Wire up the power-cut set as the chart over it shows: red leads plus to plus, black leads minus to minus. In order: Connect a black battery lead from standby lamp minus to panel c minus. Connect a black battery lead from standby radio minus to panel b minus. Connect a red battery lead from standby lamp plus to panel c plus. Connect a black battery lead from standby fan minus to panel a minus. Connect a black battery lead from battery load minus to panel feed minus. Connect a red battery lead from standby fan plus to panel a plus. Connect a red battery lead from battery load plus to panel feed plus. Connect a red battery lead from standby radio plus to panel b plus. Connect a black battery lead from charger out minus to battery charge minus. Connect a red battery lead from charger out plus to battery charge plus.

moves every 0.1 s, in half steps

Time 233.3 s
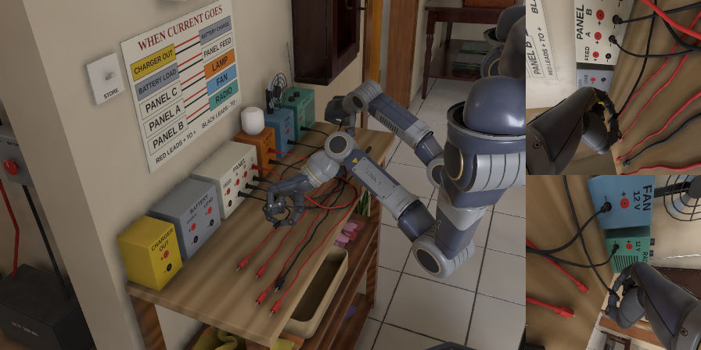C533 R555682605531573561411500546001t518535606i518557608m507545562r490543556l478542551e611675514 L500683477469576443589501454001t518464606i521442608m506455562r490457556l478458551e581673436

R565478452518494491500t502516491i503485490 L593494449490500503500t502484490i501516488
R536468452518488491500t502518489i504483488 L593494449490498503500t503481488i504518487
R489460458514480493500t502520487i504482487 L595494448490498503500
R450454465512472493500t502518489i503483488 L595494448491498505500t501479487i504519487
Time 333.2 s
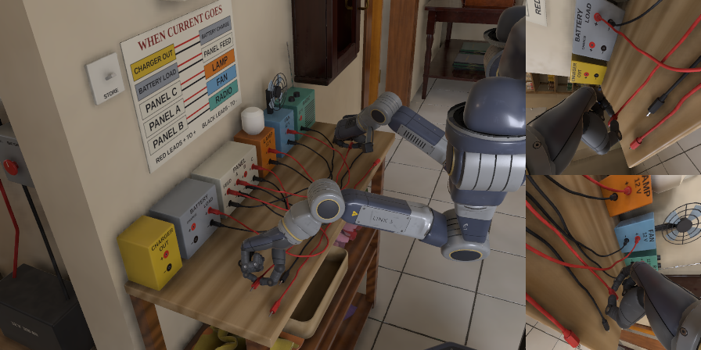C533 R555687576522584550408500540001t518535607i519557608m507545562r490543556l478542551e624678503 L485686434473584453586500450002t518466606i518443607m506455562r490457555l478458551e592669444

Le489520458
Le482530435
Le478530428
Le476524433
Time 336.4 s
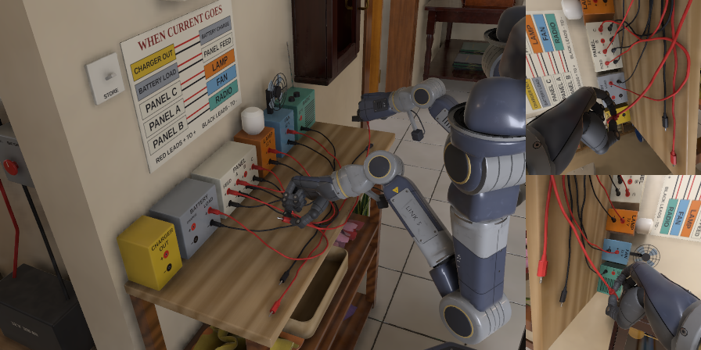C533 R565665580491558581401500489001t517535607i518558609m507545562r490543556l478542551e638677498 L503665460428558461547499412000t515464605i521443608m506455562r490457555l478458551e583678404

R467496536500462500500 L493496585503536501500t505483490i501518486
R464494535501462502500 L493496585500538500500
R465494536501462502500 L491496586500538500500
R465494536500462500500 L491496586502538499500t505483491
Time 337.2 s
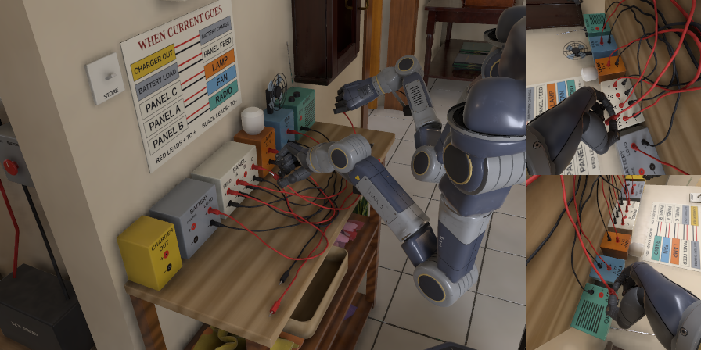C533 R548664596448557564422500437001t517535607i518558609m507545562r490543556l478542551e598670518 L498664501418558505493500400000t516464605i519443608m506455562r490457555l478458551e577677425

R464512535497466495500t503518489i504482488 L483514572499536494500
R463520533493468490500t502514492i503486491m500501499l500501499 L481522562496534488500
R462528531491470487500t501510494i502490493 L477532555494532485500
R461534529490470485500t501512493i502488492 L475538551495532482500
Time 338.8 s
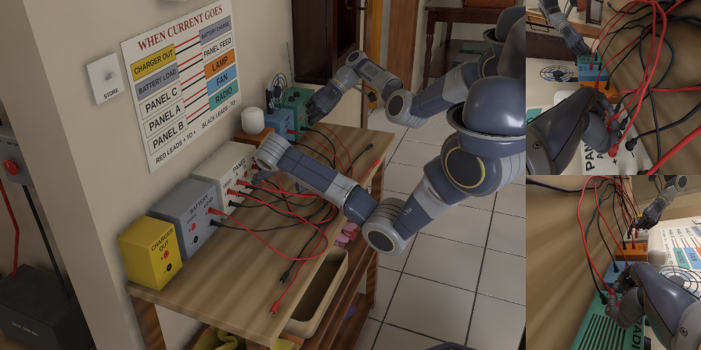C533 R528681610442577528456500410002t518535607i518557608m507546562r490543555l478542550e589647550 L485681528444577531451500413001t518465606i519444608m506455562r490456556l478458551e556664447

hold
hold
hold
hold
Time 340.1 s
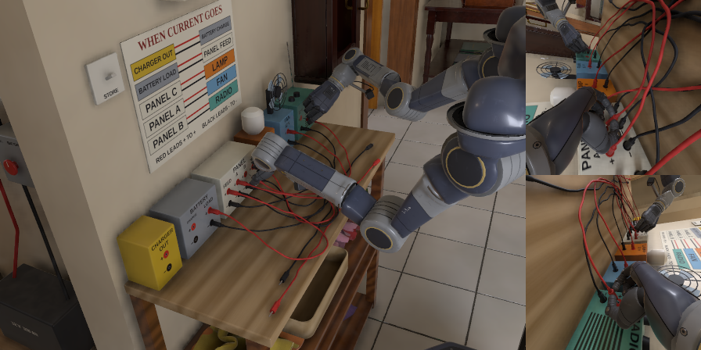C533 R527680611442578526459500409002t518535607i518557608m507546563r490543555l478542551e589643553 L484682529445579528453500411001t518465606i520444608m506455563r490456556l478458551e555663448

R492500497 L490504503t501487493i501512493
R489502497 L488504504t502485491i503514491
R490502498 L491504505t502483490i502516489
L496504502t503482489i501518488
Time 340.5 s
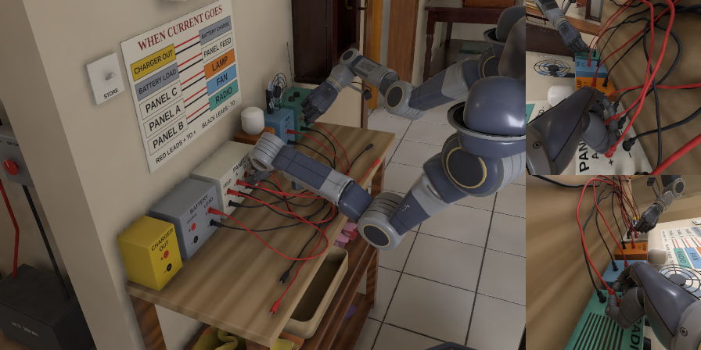C533 R525681611443578526459499409002t518535607i518557608m507546563r490543555l478542551e588642554 L483683530446579528453499412000t517464606i519444608m506455563r490456556l478458551e554662449

R497498499 L490496503t504479487i504519486
R497494499501500502500 L491492500502498504500
R497492499502500504500 L491484500503496505500
R497492499502500504500t499510494 L491482500505496506500i504520486
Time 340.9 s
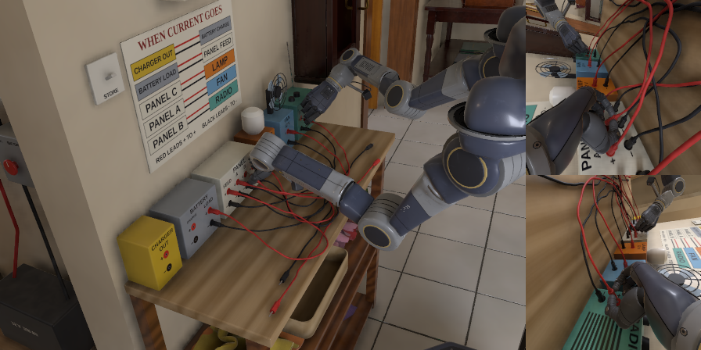C533 R525680611442577526459499409002t519535607i518557608m507546563r490543555l478542551e588642553 L482682530444578529453499412000t517464606i519444608m506455563r490456556l478458551e554662449

R497492499502500504500 L494484501505498506500
R497492499504500503500t499512493i502489493 L497490499
Rt500514492i503487492 L499490498
Rt500516490i503485490 Lt503481489i504518488
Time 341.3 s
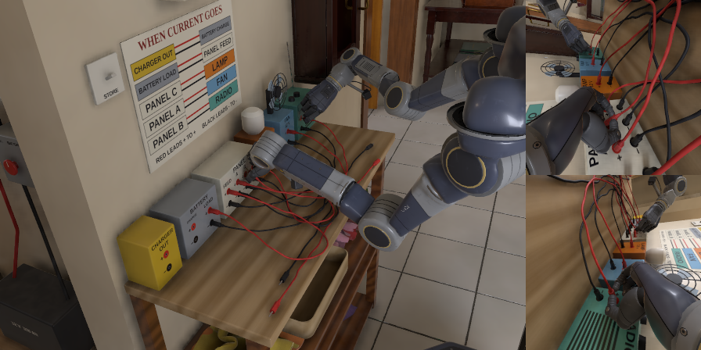C533 R524679612440576527459500409002t518535607i518557608m507546563r490543555l478542551e588642553 L481679530442576530454500411000t517464606i518444608m506455563r490456556l478458551e554662449

R499496498t501518489i504483489 Lt503481488i505519487
Rt501520487i504482487 Lt502484491i503516490r500500499
Rt501521487i504481487 Lt501489494i502512493m500500499l500500499
Li502511494
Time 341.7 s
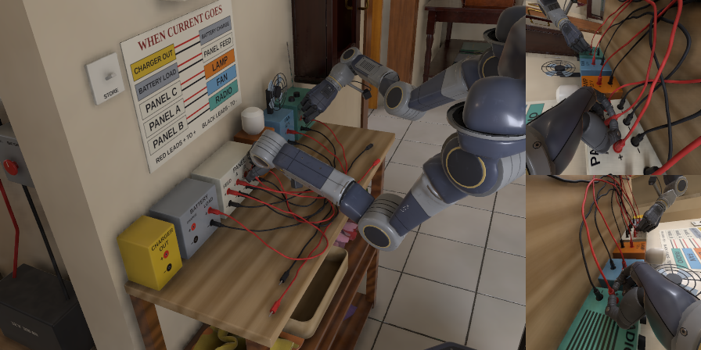C533 R524679612441576527459500409002t518535607i519557608m507546563r490543555l478542551e588642553 L481679530442576530454500411000t517464606i521444609m506455562r490456555l478458551e554662449

Lt501490495i499510494
Lt503490495l500500501
Lm500500501
Lr500500501
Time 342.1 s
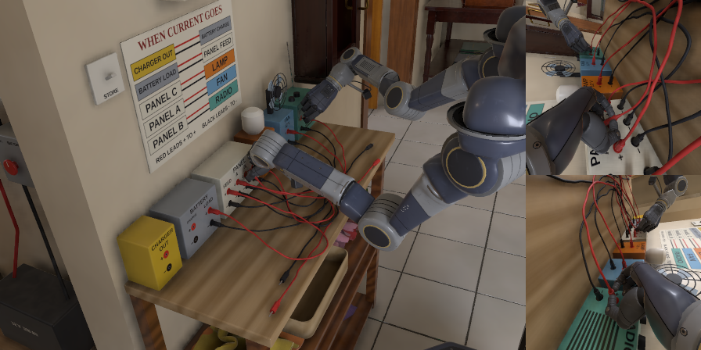C533 R524679612441576527459500409002t518535607i518557608m507546563r490543555l478542551e588642553 L481679530442576530454500411000t517464606i518443609m506455562r490456555l477458551e554662449

hold
hold
L504500495
L508500494e509500504
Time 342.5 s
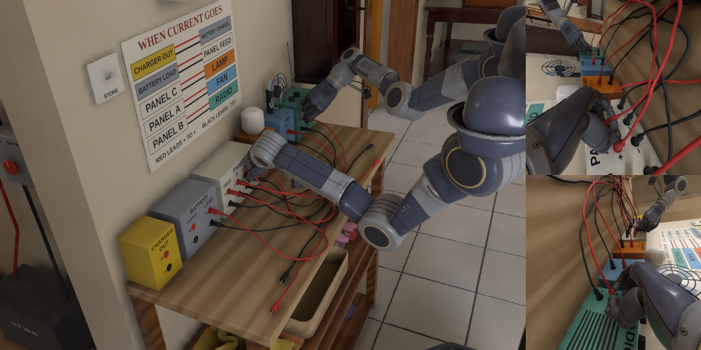C533 R524679612441576527459500409002t518535607i518557608m507546563r490543555l478542551e588642553 L481679530442576530454500411000t517464606i518444609m506455563r490457556l477458551e554662449

L510500493
L511502492500498500500
L510506493499496498500
L507512496499494498500
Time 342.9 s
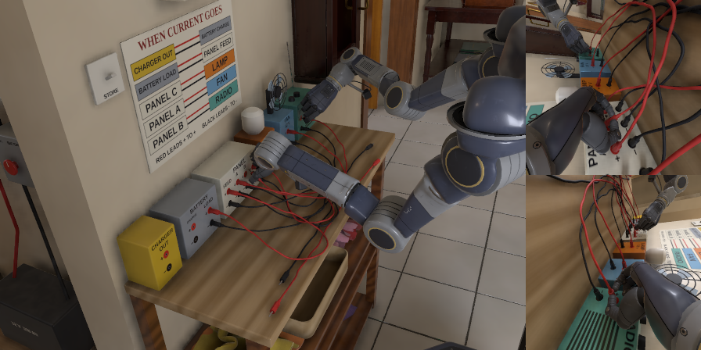C533 R524679612441576527459500409002t518535607i518557608m507546563r490543555l478542551e588642553 L484680529442576529455500411000t518464606i518443609m506455563r490457556l477458551e557663448

L503518496499494498500
L501518497499494498500
L501514497499494498500
L501512497t501488494i502512493
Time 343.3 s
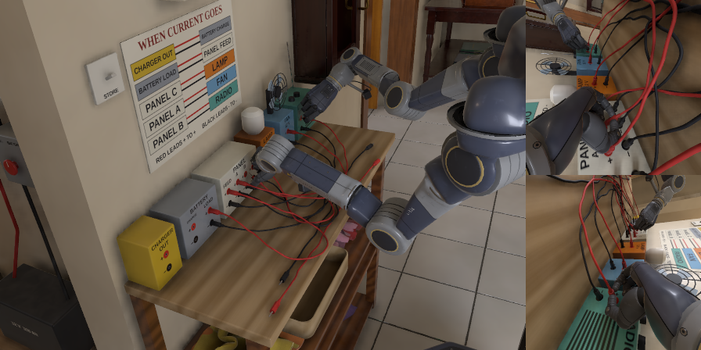C533 R524679612440576527459500409002t518535607i518557608m507546563r490543555l478542551e588642553 L484683529442577526459500409000t518464606i518443609m506455563r490457556l477458551e558664448

Lt502486492i503514491
L501508497t502484491i502516489
Lt503482489i500517488
Lt504480488i503519486
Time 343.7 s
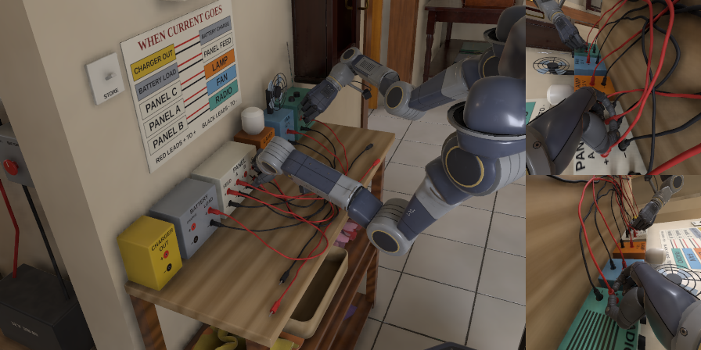C533 R524679612440576527459500409002t518535607i518557608m507546563r490543555l478542551e588642553 L484685529442577526459500409000t516464606i520444609m506455563r490457556l477458551e558664447

L497498499501498502500t504479487i503520485
hold
Lt505479487
hold
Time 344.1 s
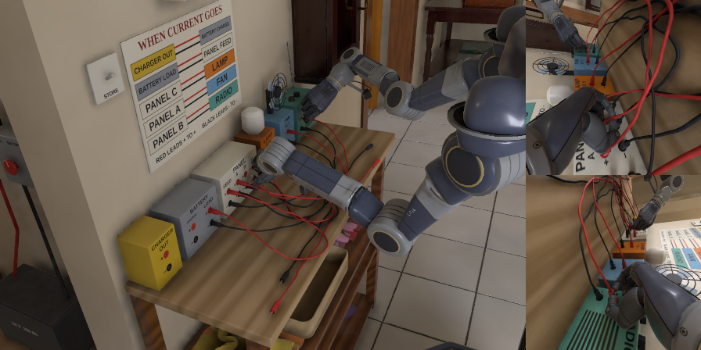C533 R524679612440576527459500409002t518535607i518557608m507546563r490543555l478542551e588642553 L484685529441577526460500408000t516464606i519444609m506455563r490457556l477458551e558665447

hold
L503484494500502500500
L512470489499504498500
L524456485499506498500
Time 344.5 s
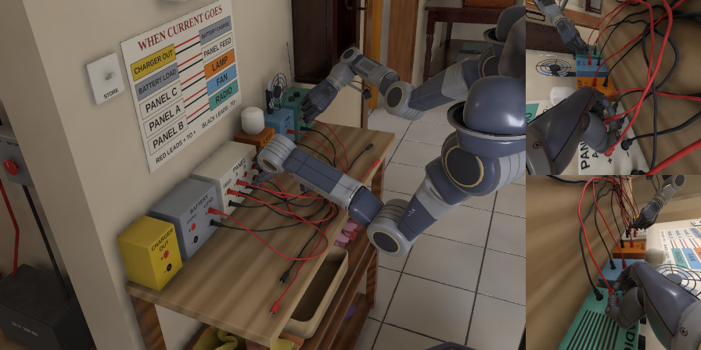C533 R524679612441576527459500409002t518535607i518557608m507546563r490543555l478542551e588642553 L485682528442577526458499409000t516464606i519444609m506455563r490457556l477458551e558665447

L533448485499508498500t504481488i504519486l501500500
L540458504501506497500t504484491i503516489r500500499
L542474528501504497500t504482489i504518487
L541486544t504483490i504517488
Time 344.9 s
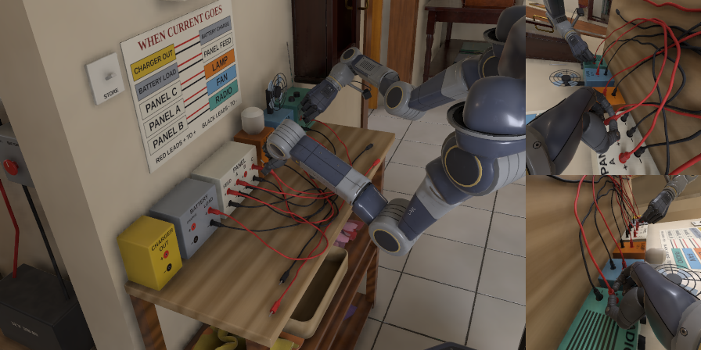C533 R524679612441576527459500409002t518535607i518557608m507546563r490543555l478542551e588642553 L493673529444578529454500411000t516464606i518444609m506455563r490457556l478458551e560664448

L539496549t503487493i503514491m500500499l500500499
L536508547t502490495i502511493
Rt500521486i504481486 L532520540
L523534522
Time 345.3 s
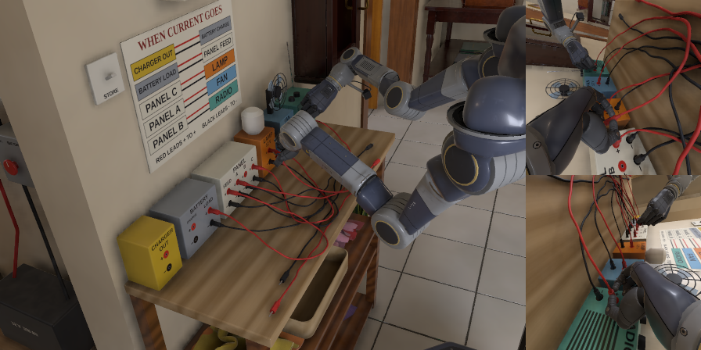C533 R524679612440576527459500409002t518535607i519557608m507546563r490543555l478542551e588642553 L501675540445578529454500411000t516464606i518444609m506455562r490457555l478458550e562663451

L511546503
L506554495e514512488
L505552493
R498498496 L506554495
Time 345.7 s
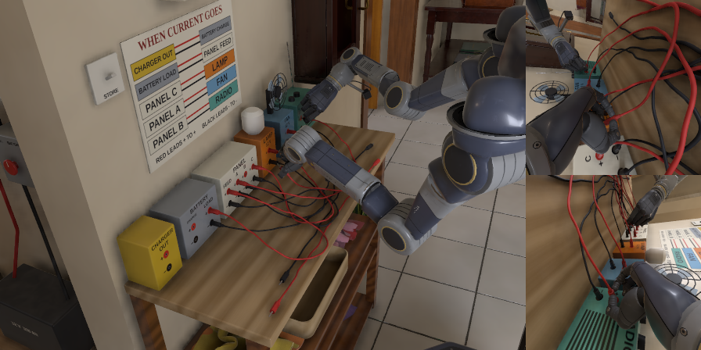C533 R524679612440576527458500409001t517535607i519557608m507546563r490543555l478542551e588642553 L503686541445578529454500411000t516464606i518444609m506455562r490457555l478458550e565666448

L504550495
L503540494
L502526495
L501516497
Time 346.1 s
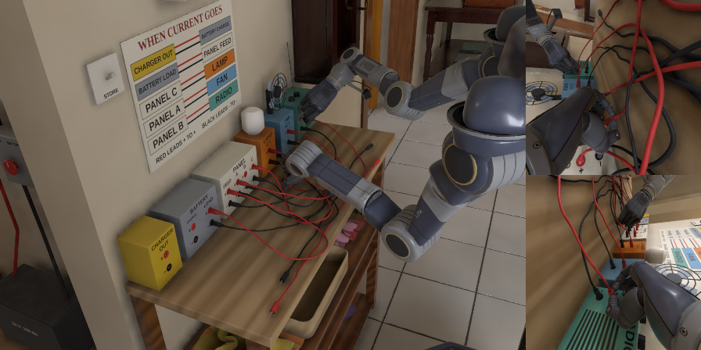C533 R524679612440576527458500409001t517535607i519557608m507546563r490543555l478542551e588642553 L504695540444578529454500411000t516464606i518443609m506455562r490457555l478458550e566668446

L501510497t503487494i503513492m500500501r500500501l501500501
L503508496t504485492i503515490
Lt505484491i504517489
Lt505482489i504518487
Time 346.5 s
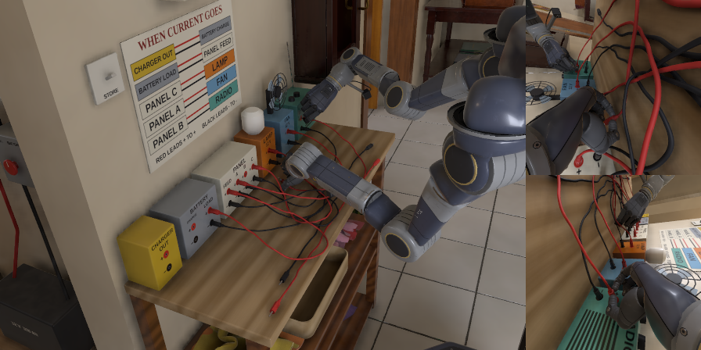C533 R524679612440575527458500409001t517535607i519557608m507546563r490543555l478542551e588642553 L504695541444578529454501411000t515464606i519443609m506455563r490457556l478458551e566668446

Lt505480488i504520485
L502506495t506479488i505521485
Lt505480489i504520486
Lt505487493i503513490m500501504r500502502l500501501
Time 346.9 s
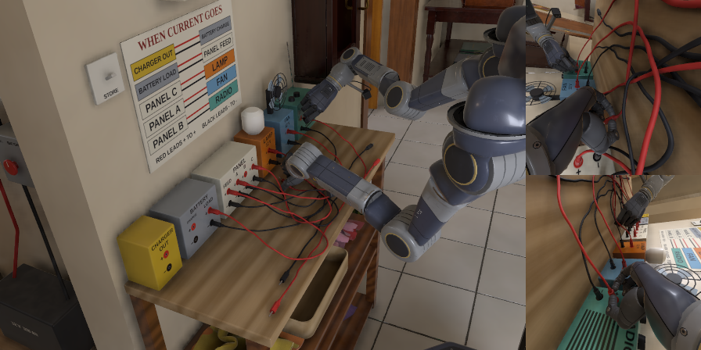C533 R524679612440575527458500409001t517535607i519557608m507546563r490543555l478542551e588642553 L504696541445578529454501411000t514463605i519443609m506455563r490457556l478458551e566668446

Lt504498499i501502496m500502507r500501503l501502506
Lt504505501i500495499m500501506r500502508
Lt504506502i500494499m500500508r500502507l500501504
Li499495500m500500505l500500502
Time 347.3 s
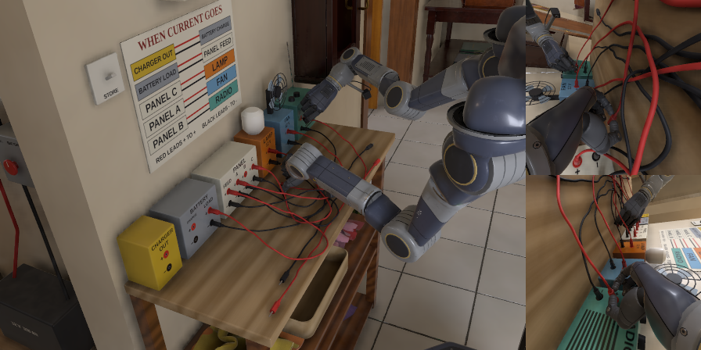C533 R524679612440576527458500409001t517535607i519557608m507546563r490543555l478542551e588642553 L504696540445578529454500411004t517467606i519440607m506456570r490459563l479460557e566668445

Lt501503501i499496501m500501503r500500502l500500502
L501502497i499497501m500500501r500500502
Lm500500501
L500504496t501500500i500499500l500501501
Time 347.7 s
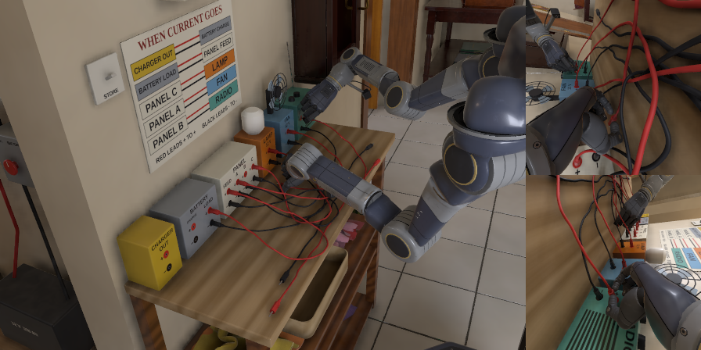C533 R524679612440575527458500409001t517535607i519557608m507546563r490543555l478542551e588642553 L504696540444578529454500411007t517469606i518437607m506457574r490460566l479460558e566668445

Lt501496499i501504499m500500499r500500498l500501500
Lt501492497i501508497m500500497r500500497l500500498
L501504497t502489496i502510496l501500497
Lt501493497m500500497r500500497
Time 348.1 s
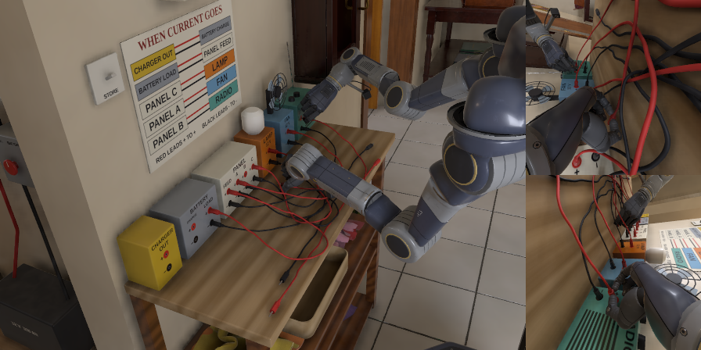C533 R524679612440575527458500409001t517535607i519557608m507546563r490543555l478542551e588642553 L504696540444578529454500411001t518465605i518440606m507457572r490460564l478460557e566668445

Lt500498500i500502500m500500497r500500497l501499498
Lt500497499i500503499m500500497r500500497l501499498
Lt501490496i501510496m500500497r500500497l500500498
Lt502483491i503516492m500500497l500500498
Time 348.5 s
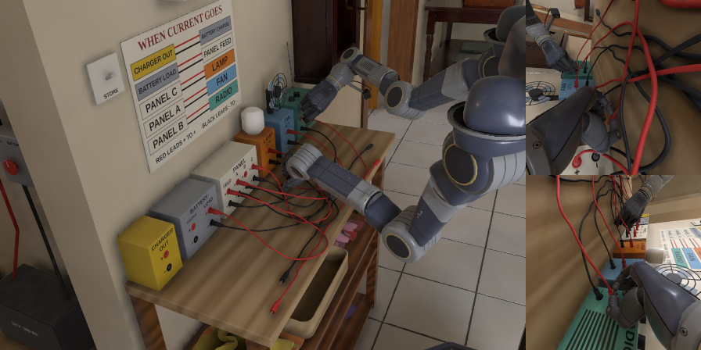C533 R524679612440575528458500409001t517535607i519557608m507546563r490543555l478542551e588642553 L504696540445578529454500411001t517464605i518441606m507457567r491460560l479460554e566668445

Lt503482490i504517491m500500497r500499497l500500498
Lt503481489i504517490m500500497l500499498
Li504518489m500499498
L498506496m500499498r499499499l500499499
Lr499499499l500499499
L498500496
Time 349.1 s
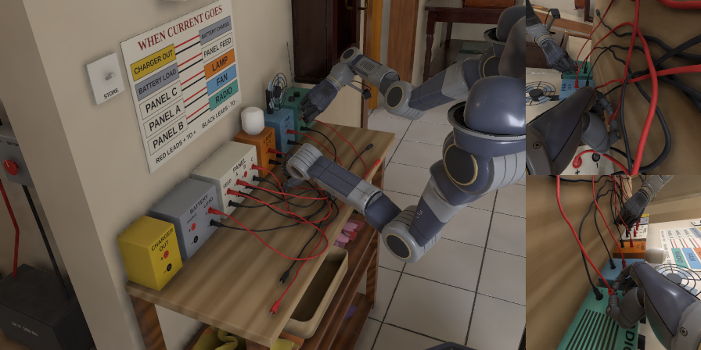C533 R524679612440575528458500409001t517535607i519557608m507546563r490543555l478542551e588642553 L504696540445578529454500411001t518464605i518441607m507456563r490458557l478458551e566668445

L496488497
L495468498t503480488m500499499r500499499
L496446500t502482489i503516490
L497436499t501487493i502512493m500499499r500499499l500500499
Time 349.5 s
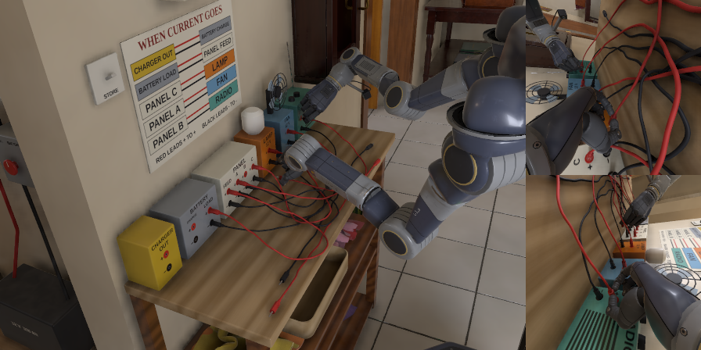C533 R524679612440576527458500409001t517535607i519557608m507546563r490543555l478542551e588642553 L503688541445578529454500411001t518464606i519441608m507455562r490458556l478458551e565667447

L498434501t500491495i501509495r500499499
L495436498
L489438492i502509496e490482523
L483448480
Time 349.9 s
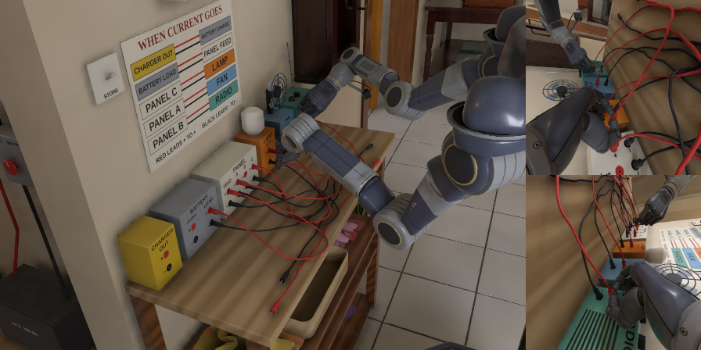C533 R524679612440575527458500409001t517535607i519557608m507546563r490543555l478542551e588642553 L501675540444578529454500411001t518464606i518441608m507454562r490457555l478458550e563664451

L476470463
L467490450
L462500445
L462502450
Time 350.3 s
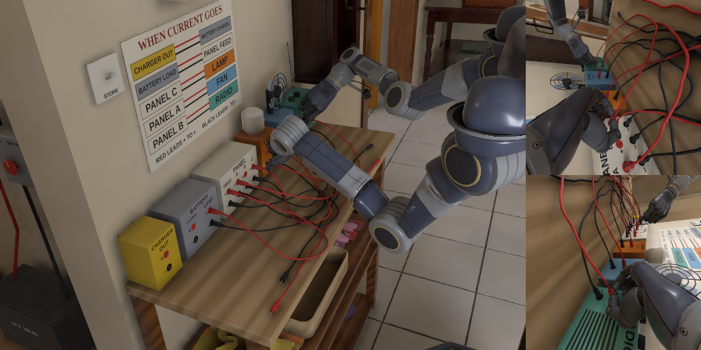C533 R524679612440575527458500409001t517535607i519557608m507546563r490543555l478542551e588642553 L494673530444578529454500411001t517464606i519441608m507454562r490457555l478458550e560664449

L465510464
L469518480
L472524494
L480524504
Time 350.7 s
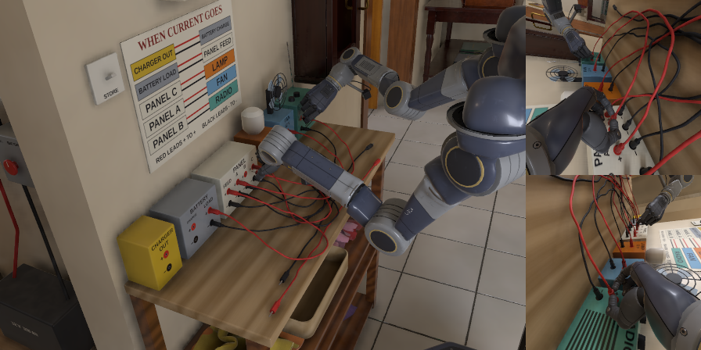C533 R524679612440575527458500409001t517535607i519557608m507546563r490543555l478542551e588642553 L487677527445578529454500411001t517464606i519441608m507454562r490457555l478458550e557664447

L485520506
Rt503521487 L490512503
hold
hold
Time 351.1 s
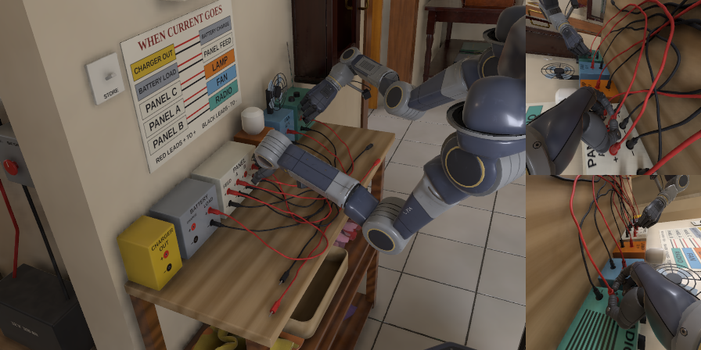C533 R524679612440575527458500409001t517535607i519557608m507546563r490543555l478542551e588642553 L485680528444578529454500411001t517464606i519441608m507454562r490457555l478458550e556663448

hold
hold
L501500497
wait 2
L496496497496500493500
L491492496493500488500
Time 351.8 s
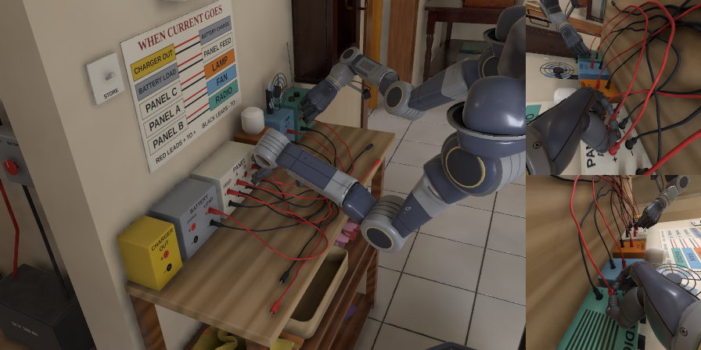C533 R524679612440575527458500409001t517535607i519557608m507546563r490543555l478542551e588642553 L485680528447580527454500411001t517464606i519441608m507454562r490457555l478458550e555663448

L490492498
L494500501
L496502505
L496500505
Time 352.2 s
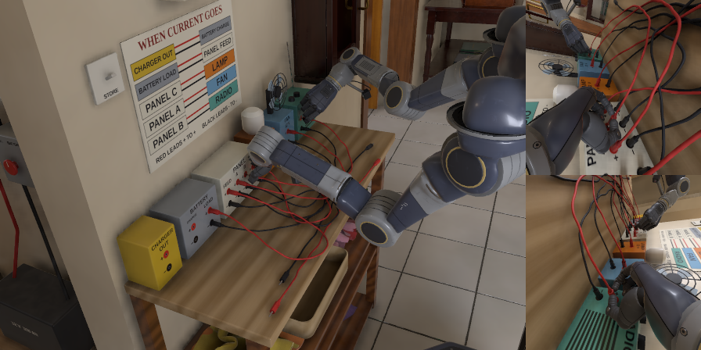C533 R524679612440575527458500409001t517535607i519557608m507546563r490543555l478542551e588642553 L483680529449582527454500411001t517464606i519441608m507454562r490457555l478458550e553660450

L495498503
L496498500501500502500
L496496497
L496496497t502490495i502510494
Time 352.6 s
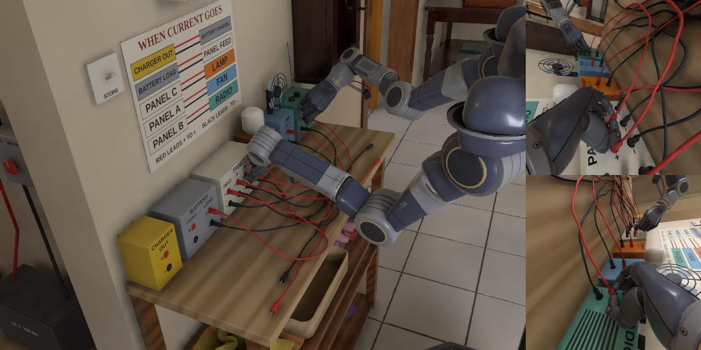C533 R524679612440575527458500409001t517535607i519557608m507546563r490543555l478542551e588642553 L482680529448581527454500411001t518464606i519441608m507454562r490457555l478458550e552660450

Lt502488494i502512493m500501501
Lt502486492i502513491
Lt501484491i501515490
Lt502482489i502516489
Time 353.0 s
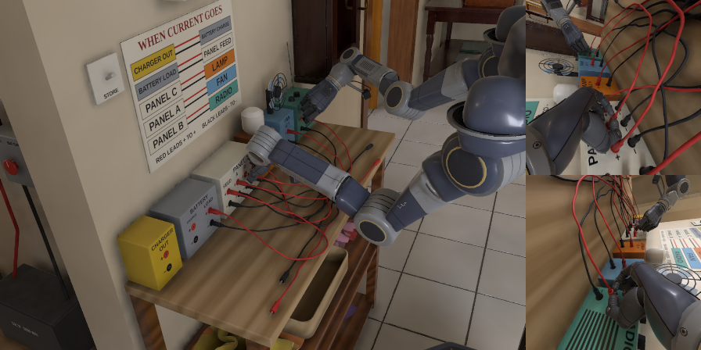C533 R524679612440575527458500409001t517535607i519557608m507546563r490543555l478542551e588642553 L482679529448581527454500411001t519464607i519442608m507455563r490457555l478458550e552660451

Lt502480487i504518488
hold
R500498496502500504500 L499498498502500504500t502479487
R498498496504498512500 L497498499507500512500
